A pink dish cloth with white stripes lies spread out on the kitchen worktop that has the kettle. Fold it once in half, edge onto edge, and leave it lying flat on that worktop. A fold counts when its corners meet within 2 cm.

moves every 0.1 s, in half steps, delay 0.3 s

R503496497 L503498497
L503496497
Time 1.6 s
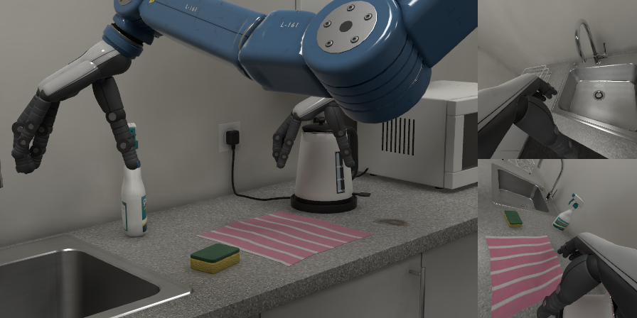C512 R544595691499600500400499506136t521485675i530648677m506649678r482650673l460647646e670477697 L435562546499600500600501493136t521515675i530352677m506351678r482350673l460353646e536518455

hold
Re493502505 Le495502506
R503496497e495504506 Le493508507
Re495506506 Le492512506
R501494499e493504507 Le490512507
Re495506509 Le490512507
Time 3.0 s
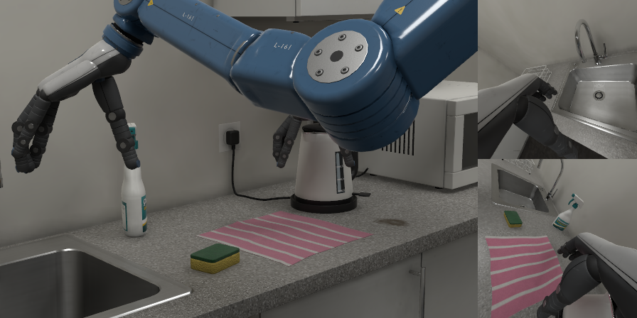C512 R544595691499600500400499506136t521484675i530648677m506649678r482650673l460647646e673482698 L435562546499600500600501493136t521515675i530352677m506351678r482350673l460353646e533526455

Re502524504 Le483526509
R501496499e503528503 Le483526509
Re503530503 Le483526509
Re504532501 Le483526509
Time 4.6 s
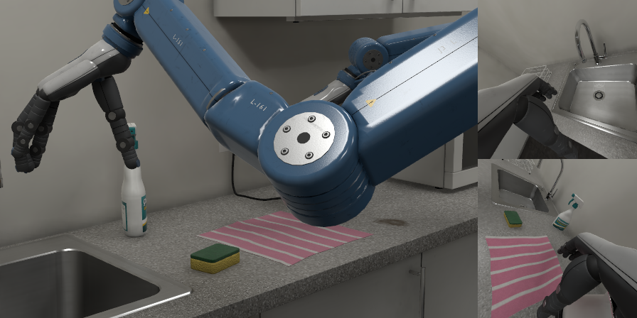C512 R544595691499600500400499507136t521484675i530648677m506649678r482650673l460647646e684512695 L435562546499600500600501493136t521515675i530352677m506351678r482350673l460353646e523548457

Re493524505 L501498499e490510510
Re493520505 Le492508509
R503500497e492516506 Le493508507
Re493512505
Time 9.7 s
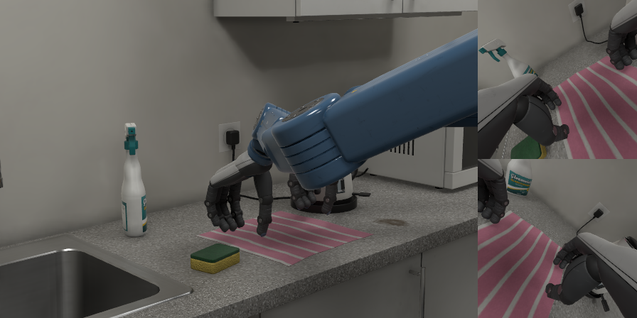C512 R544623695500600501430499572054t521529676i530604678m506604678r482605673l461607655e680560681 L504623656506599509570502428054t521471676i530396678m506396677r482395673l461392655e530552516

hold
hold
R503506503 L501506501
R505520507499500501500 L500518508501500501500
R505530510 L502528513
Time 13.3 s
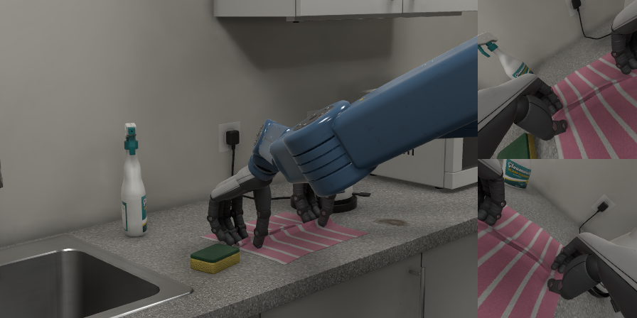C512 R545632698499600500431499572023t522542677i530585679m506588678r482589673l461591655e680563679 L504632659506599509569503428026t522458677i530409678m506412678r482411673l461409655e535556520

Rt500506500i500495500m500495500r500495500l500495500 L503502497t500495500i500504500m500504500r500505500l500505500
Rt500506500i500494500m500495500r500495500l500495500 Lt500495500i500505500m500504500r500505500l500505500
Rt500506500i500494500m500495500r500495500l500495500 Lt500495500i500505500m500504500r500505500l500505500
Rt500506500i500495499m500495500r500495500l500495500 Lt500495500i500505500m500504501r500505500l501505500
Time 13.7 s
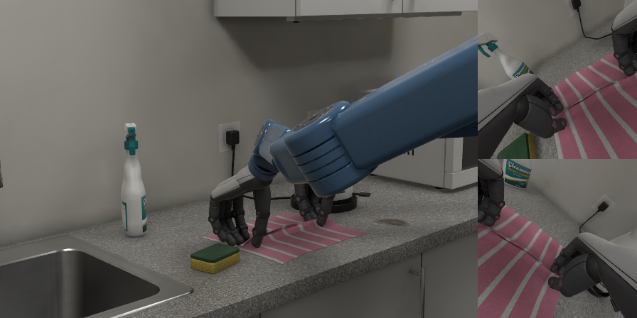C512 R545632697500600500431500572010t522548677i530577678m506581678r482582673l461584655e680563679 L504632659505599509569503428016t522453677i530414678m506418678r482418673l460415655e535556520

Rt500507500m500495500r500495500l500495500 Lt499495500i500505500m500504501r500505500l501505500
Rt500503499m500494500r500495500l500495500 L503504497t499495500i500505500m500504501r500505500l500505500
Rt501511497i499493498m500498499r500496500 L503504497t500495500i500505500m500504500r500504500l500504500
Rt502527490i498485494m500494496 Lt500494500i500506500m500504501r500503500
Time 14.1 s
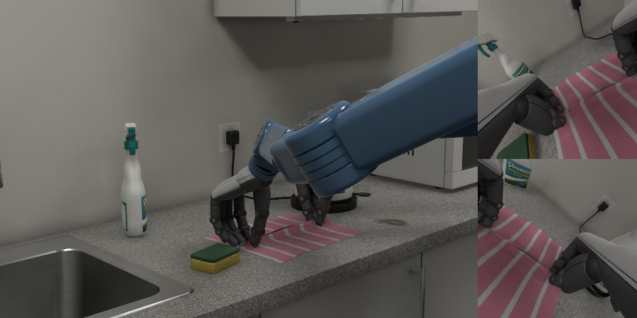C512 R545632697500600500431500572000t522553678i530572679m506575678r482576673l460578655e680563679 L504632659505599509569503428005t522448677i530420678m506423677r482424673l461422655e535556520

R501502499t504541482i497478490m501492494 Lt500493499i500506499m500503500
Rt505545479i497476489m501491495 L501502496t500490497i500506498m500502499
Lt502473490i499515494m500507497
Rt505541481i491479491 Lt504460483i498523491m501510495
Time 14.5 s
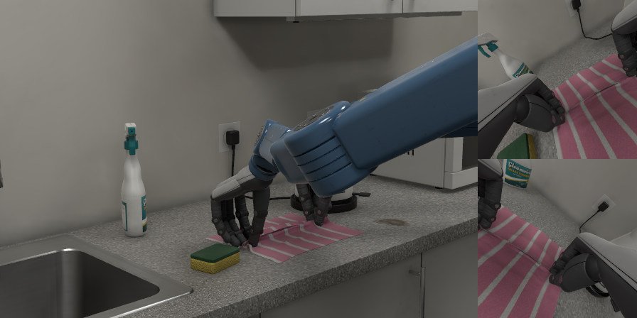C512 R545632697500600500431500572000t521554678i530572679m506571677r482571673l460573655e680563679 L504632659505599509569503428000t521444678i530424679m506428678r482429673l461427655e535556520

R504500498i494477490 Lt505456479i497526489m501512494
hold
L503502497i495525489
Rt507540481i498475489
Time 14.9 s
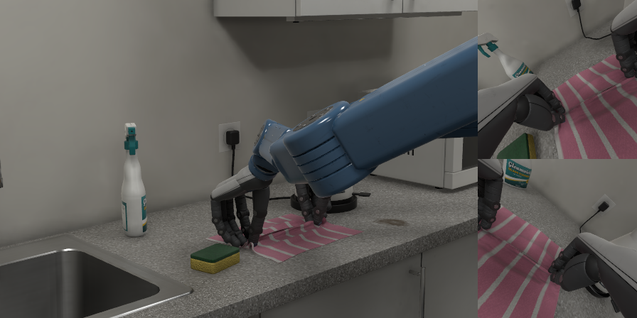C512 R545632697500600500431500572000t521558676i534571678m506571677r482570673l460573655e680563679 L504632659505599509569503428000t522442677i531425679m506430678r482430673l461427655e535556520

L503502497500502500500
hold
hold
hold
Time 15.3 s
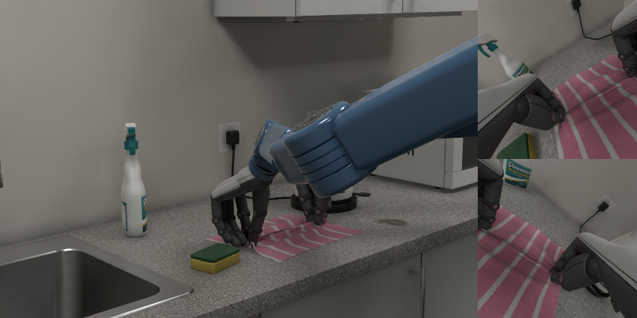C512 R545632697499600500431500572000t520558676i528573679m506571677r482570673l460573655e680563679 L504632659505599509569503428000t521441677i529424679m505431677r482430673l461427655e535556520

R497484500504498504500 L494486497504498504500
R493464502509498508500 L490466499509498508500
R487442505515498514500 L485442502515498514500
R483426503519500518500e508506491 L483426503518498516500
R478416507522500520500e504508490 L478414507522500520500
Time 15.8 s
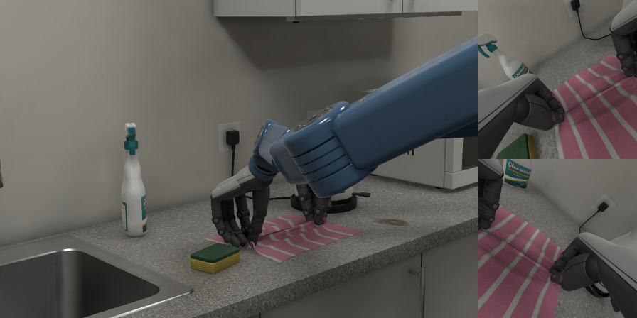C512 R545632698499600501431499572000t520558676i530573679m506572677r482570673l460573655e680563678 L504631659505599510569504428000t521441677i529424680m505431677r482430673l461427655e534556520

R472410512524500522500i497475489e501512490 L472410512524500522500
R467412521524500522500e494514492 L468412520524500522500
R466418525522500523500e488514495 L466418525522500523500
R467430527519500520500 L466430525519500520500
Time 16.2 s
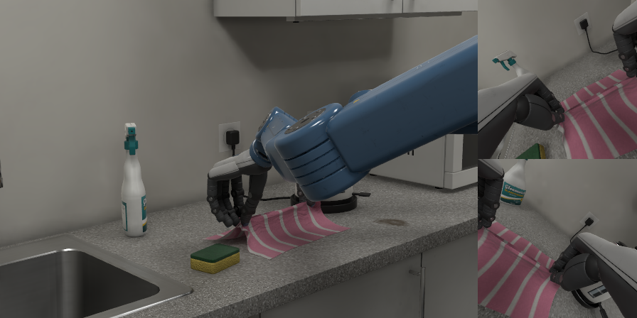C512 R540618700487598513431482570000t520558677i530572679m506572677r482570673l460573655e683564676 L500618661494597522568520430000t521440677i528423680m505430677r482430673l461427655e531555514

R473442524518500516500 L471442522518500516500
R478454518513500512500 L478454518513500512500e505496513
R485464511510500510500 L485466511510500510500e503496511
R493480505 L493480505e505498510
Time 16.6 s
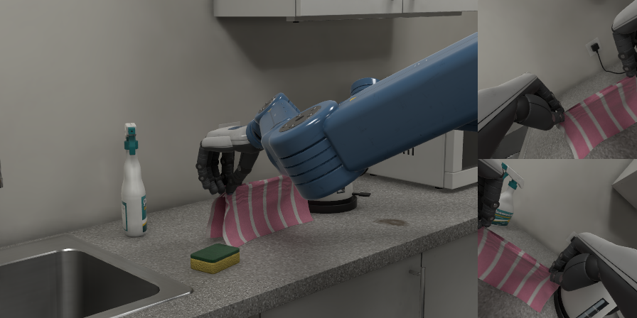C512 R533602706474593527435462566000t521558677i532572679m506572677r482570673l460573655e682567675 L492601667480591536564540434000t522440677i528423680m505431677r482430673l461427655e529554512

R499492499502500504500 Le506502508
R501496499
L503498497501500501500
hold
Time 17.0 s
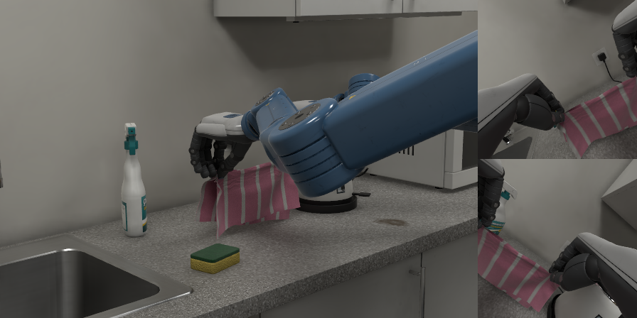C512 R529595709468589533438454563000t521558677i532572679m506572677r482570673l460573655e680568674 L488594670474587542561548437000t522440677i528423680m505431677r482430673l461427655e529554512

hold
hold
hold
hold
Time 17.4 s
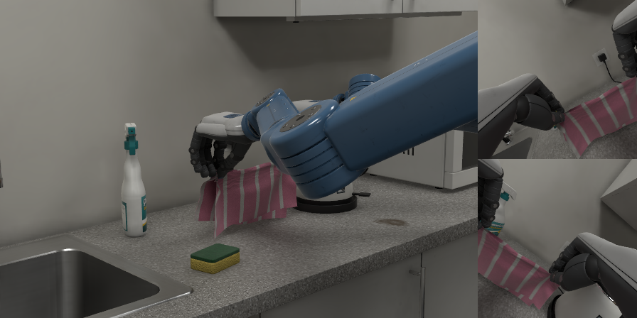C512 R529595709467588533438453563000t521558677i532572679m506572677r482570673l460573655e681568674 L488594670474587542561549437000t522440677i528423680m505431677r482430673l461427655e530554512

hold
hold
hold
hold
hold
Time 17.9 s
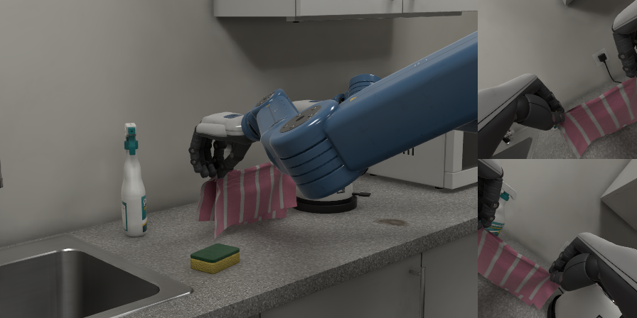C512 R529595709467588533438453563000t521558677i532572679m506572677r482570673l460573655e681569674 L488594670474587543561549437000t522440677i528422680m505430677r482430673l461427655e530554512

hold
hold
hold
hold
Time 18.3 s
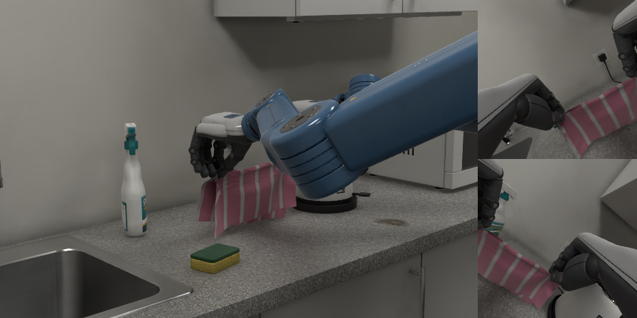C512 R529595709467588533438453563000t521558677i532572679m506572677r482570673l460573655e681569674 L488594670474587542561549437000t522440677i528422680m505430677r482430673l461427655e530554512

hold
hold
hold
hold
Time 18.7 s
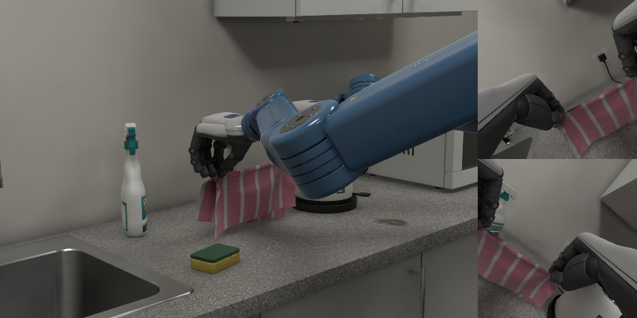C512 R529595709467588533438453563000t521558677i532572679m506572677r482570673l460573655e681569674 L488594670474587542561549437000t522440677i528422680m505430677r482430673l461427655e530554512

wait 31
R507508493501502501500 L508508494
R512520487 L515520489501500501500
R519536479503502503500 L522534482
R526540472e523522467 L527540473503500503500e513534482
R538542462 L538542462e512540470
R548534451503500503500 L548536451503500503500e513544460
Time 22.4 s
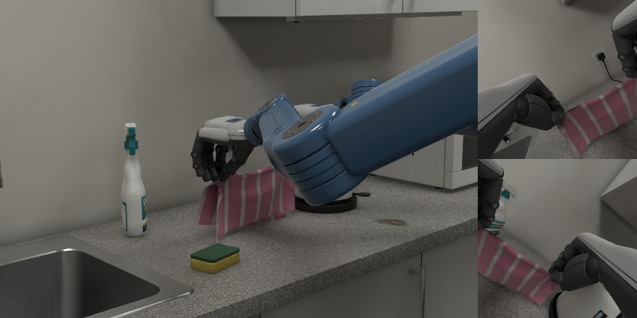C512 R530598708467588534439453564000t521558677i532572679m506572677r482570673l460573655e681570672 L489597669473586543560549438000t522440677i528422680m505430677r482430673l461427655e530556511

R552532447 L553532448e514544456
R553532446503500503500 L555532447501500501500e517542455
R550534448 L550536448501500501500e518542457
R549540450501500501500 L549540450501500501500e522542458
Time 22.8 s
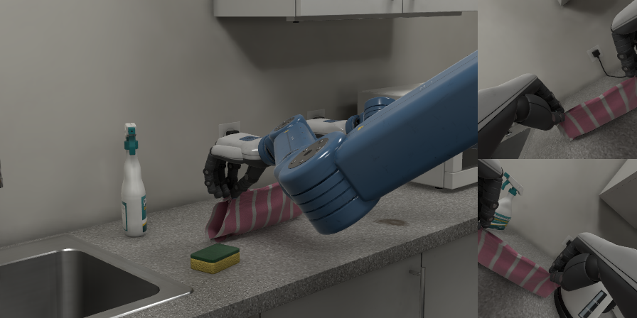C512 R537606700466587536440450563000t521558677i532572679m506572677r482570673l460573655e689575662 L497605662472585544560552439000t522440677i528422680m505431677r482430673l461427655e532565504

R546544453501500501500 L546544453501500501500e524542459
R545546454501500501500 L546546456501500501500e525540461
R544550456501500501500 L545550457501500501500e527540465
R541550462501500501500 L539550460501500501500
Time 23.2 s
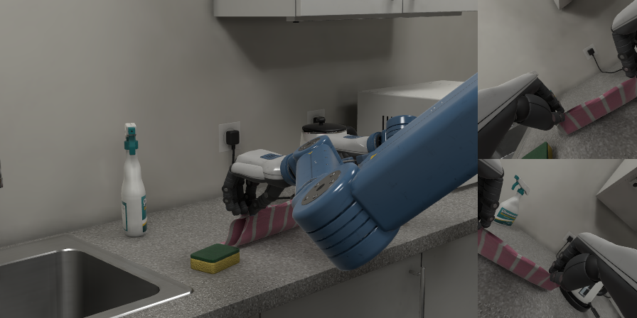C512 R547613690465586538441448562000t521558677i532572679m506572677r482570673l460573655e699578648 L507613651471584545559553440000t522440677i528422680m505431677r482430673l461427655e536574493

R534546466 L534546466
R529538472500500503500 L527540471
R522530476 L522530479501502501500
R518522484 L515522484
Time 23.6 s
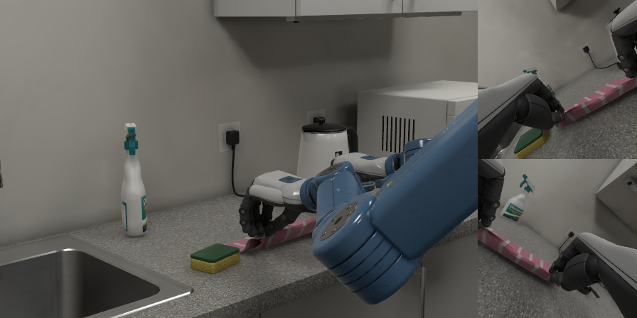C512 R555624682464585539441447561000t521558677i532572679m506572677r482570673l460573655e707580632 L515623643469583546559555440000t522440677i528422680m505431677r482430673l461427655e542583485

R508510491 L511512491
hold
R501498499
hold
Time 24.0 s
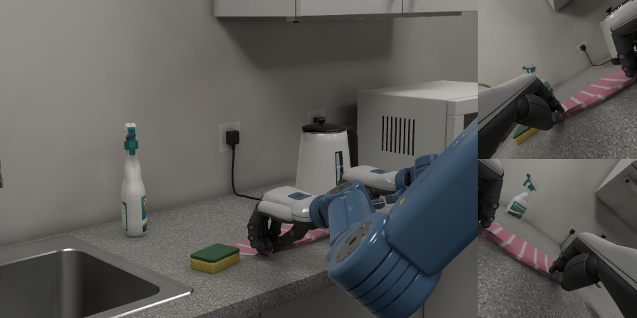C512 R559630677463584539442446561000t521558677i532572679m506572677r482570673l460573655e710581621 L518630639469583547558556440000t522440677i528422680m505431677r482430673l461427655e546588480

hold
hold
hold
R501496499
hold
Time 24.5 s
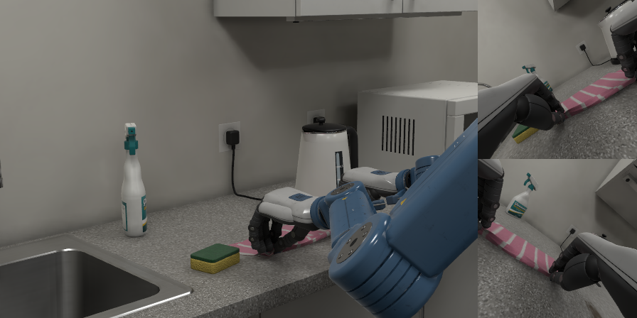C512 R559630677463585539442447561000t521558677i532572679m506572677r482570673l460573655e711581621 L519630639469583547558556440000t522440677i528422680m505431677r482430673l461427655e547588480

hold
R503496497
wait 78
R503496500t505538482i496478490m500491495r500501500l500501500 L501494496t504461481i500526489m501509495r500499500l500499500e493492505
R504492498t503520491i497496498m500503499r499510501l498510501 L501490496t502480490i501512494m501497498r499489501l498491501
R504490498t502490499i500515501m500514500r500518501l499523501 L500490497t499511498i500488499m500482500r500482501l498478501
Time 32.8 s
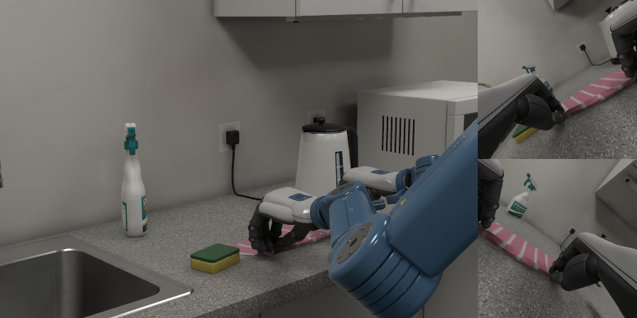C512 R559630677463585539442447561000t521558677i532572679m506572677r482570673l460573655e711581621 L519630639469583547558556440000t522440677i528422680m505431677r482430673l461427655e547588480

R503490497t503474501i503519499m500528502r500522500l500526500 L501492496t497528500i498480499m501474501r500478500l500475500
R504490496t502469501i501524499m500525500r500523500 L504490496t498533502i498479500m500478501r500477500
R505486494t500479501i500518499m500515500r500515499l502511499 L505486494499498499500t499522502i500485499m500483501r500485499l501489499
R510472490498500496500t500494500e507482531 L508478491497500497500t500507500i500494499m500492500l501493499
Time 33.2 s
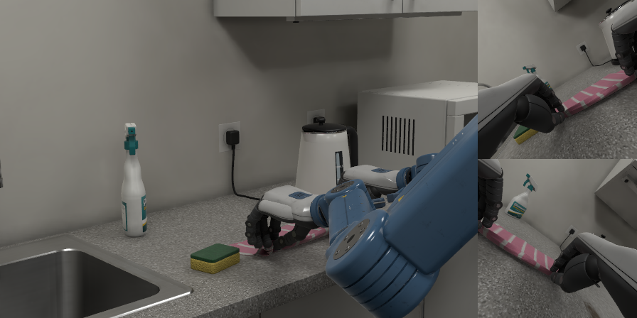C512 R559629678463585539442447561002t521557675i529580679m506581677r482584674l459589656e711580621 L519629639469583547558556440001t522442674i530418678m505420677r482417674l459412656e546587480

R510458490494500492500i500502500e507470561 L508468491494500495500
R499450499485498486500 L498456496490500493500t500499500
R482454511479498481500 L485450505487502491500
R463462526475498474500e433486634 L461456519484504491500e443434538
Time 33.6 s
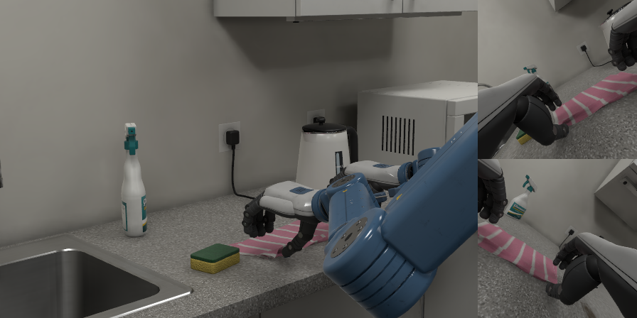C512 R560625676464585538441448562049t521531676i530601678m506601678r482602673l461604655e712579623 L519625638470584546559554440049t521469676i530399678m506399678r482398673l461396655e545586479

R450472536473496470500e409496631 L442470531483504492500e443426550
R445476539473496470500e396484639 L431478537483504492500e449426559
R446480540473496470500 L431482537484504491500e458430560
R452494537472498471500 L431490534486504492500e468434558
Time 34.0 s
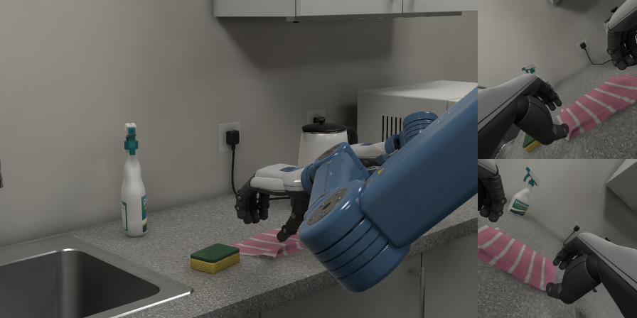C512 R556618679476594524434466568048t522532677i530601678m506601678r482602673l461604655e707573644 L515618640476589538561545434049t521469677i530399678m506399677r482398673l461395655e537578483

R455506534473498473500 L435502529486502495500e478442559
R460512528478498477500 L442508525487502496500
R464512524482496481500 L451510520490502496500
R475508518485498486500 L462508514493502496500
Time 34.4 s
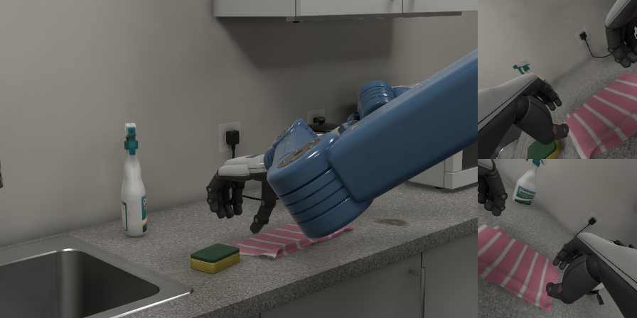C512 R547617687496600504429495570048t522532677i530601678m506601678r482602673l461605655e686568671 L501617648482594528561533428049t521469677i530399678m506399677r482398673l461395655e528563494

R482506513490500490500 L475506509496502499500
R493502505496500496500 L486500503497500500500
R499498499
hold
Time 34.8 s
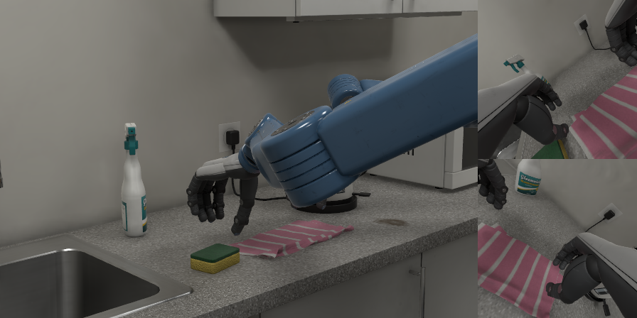C512 R540620691510599491428513568048t522532677i530601678m506601678r482602673l461605655e671563683 L491619652486597520561525425049t521469677i530399678m506399677r482398673l461395655e526555504

hold
R501498499500500500500
hold
hold
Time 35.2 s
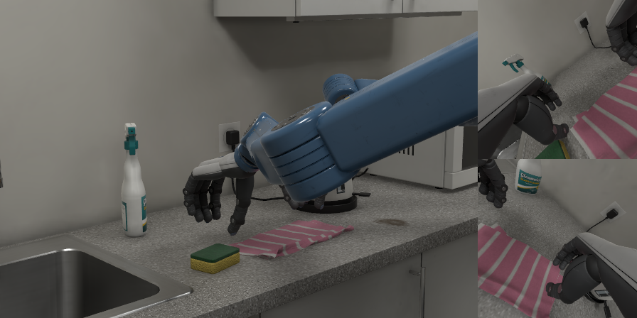C512 R540620692511599490428515568048t522532677i530601678m506601678r482602673l461605655e669562685 L490619652486597520561524425049t521469677i530399678m506399677r482398673l461395655e526554505

R503504508499498501500 L499506501
R504518522496492504500 L492518512
R504532531494488503500 L489530517501500501500
R502536524494488503500 L492534514
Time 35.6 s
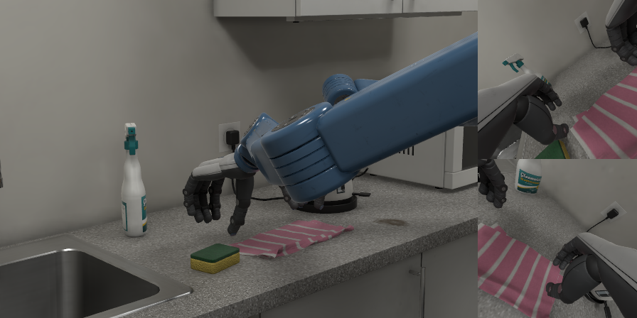C512 R539620692511599490428515568048t522532677i530601678m506601678r482602673l461605655e668562685 L490620652486597520561524425049t521469677i530399678m506399677r482398673l461395655e526554505

R501532514 L496534507
R503526503500498503500 L499528499
R503518497 L503518497
R503508494 L503506497
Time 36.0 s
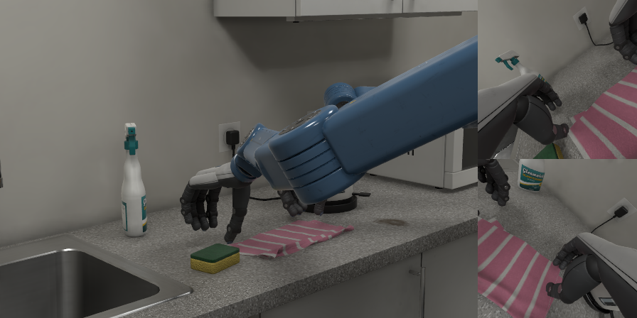C512 R540627697511599487423517561048t522532677i530601678m506601678r482602673l461605655e670562684 L488626656486597520561524425049t521469677i530399678m506399677r482398673l461395655e529556510

R503502497
L501500499
R501500499
R503500497 L501500499
